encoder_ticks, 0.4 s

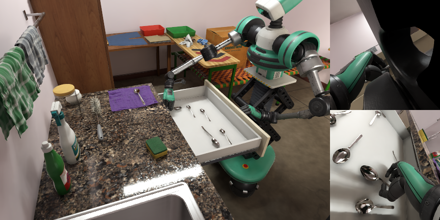R joints 64 13 -62 30 97 -55 -86, 637 -108 15, 17 -1 -99, 18 98 2, 11, tips 17 29 106, 17 66 108, 6 44 74, -10 40 66, -21 39 60. L joints 10 56 -92 107 -110 -77 135, 255 110 30, 81 -36 -46, -42 19 -89, 0, tips 18 -45 123, 20 -55 125, 5 -41 120, -13 -47 121, -26 -51 109. Torso joints 292. Base. Camera 1035 1001 826, -26 -78 -57, -95 32 -1
2780,2200,1343,2391,3147,1421,1070,11,17,29,106,17,66,108,6,44,74,-10,40,66,-21,39,60,2161,2687,998,3260,798,1170,3582,0,18,-45,123,20,-55,125,5,-41,120,-13,-47,121,-26,-51,109,292,0,0,2048

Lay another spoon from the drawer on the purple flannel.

2760,2234,1340,2460,3135,1449,1101,11,18,29,107,17,66,108,6,44,75,-10,41,66,-21,39,59,2159,2692,997,3267,797,1171,3577,0,17,-76,105,19,-32,113,5,-38,118,-13,-47,121,-27,-51,109,292,0,0,2048
